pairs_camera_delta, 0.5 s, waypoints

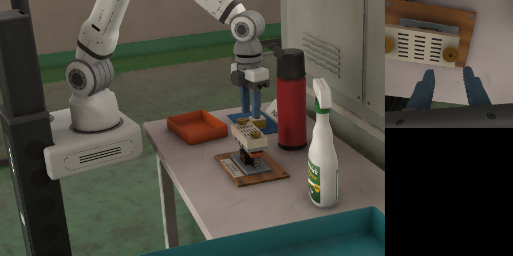R 153 -45 1677, 7 93 36, 48 28 -83, 37. Camera 1553, -8 -93 -36

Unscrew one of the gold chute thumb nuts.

position x=+10 y=+19 z=+9 rotation rx=+2.9 ry=+39.2 rz=+14.6
